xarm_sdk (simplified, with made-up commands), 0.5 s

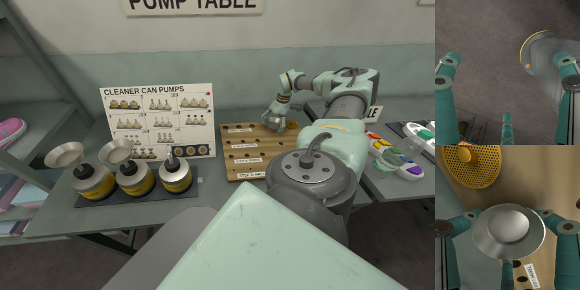R 254 -743 16, 0 0 -100, 7 100 0, 76, tips 0 -49 147, 39 23 147, -37 22 146. L 301 382 189, 0 0 -100, 33 -95 0, 142, tips 0 82 147, 71 -41 147, -71 -41 147. Base. Head -50 48. Camera 74 -62 568, 43 -51 -74, -77 -64 0
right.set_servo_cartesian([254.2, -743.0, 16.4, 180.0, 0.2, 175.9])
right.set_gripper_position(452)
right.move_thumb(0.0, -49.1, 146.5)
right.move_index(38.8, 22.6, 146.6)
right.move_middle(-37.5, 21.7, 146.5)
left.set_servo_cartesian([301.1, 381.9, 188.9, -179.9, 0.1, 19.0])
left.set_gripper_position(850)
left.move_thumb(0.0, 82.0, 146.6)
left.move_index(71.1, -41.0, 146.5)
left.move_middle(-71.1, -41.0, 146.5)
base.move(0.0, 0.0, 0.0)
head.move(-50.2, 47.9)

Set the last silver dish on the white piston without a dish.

right.set_servo_cartesian([256.1, -737.2, 41.2, 180.0, 0.2, 175.9])
right.set_gripper_position(345)
right.move_thumb(0.0, -36.9, 144.6)
right.move_index(23.8, 12.8, 143.3)
right.move_middle(-23.0, 12.6, 143.3)
left.set_servo_cartesian([300.9, 381.9, 189.0, -180.0, 0.2, 19.0])
base.move(0.1, 0.0, 0.0)
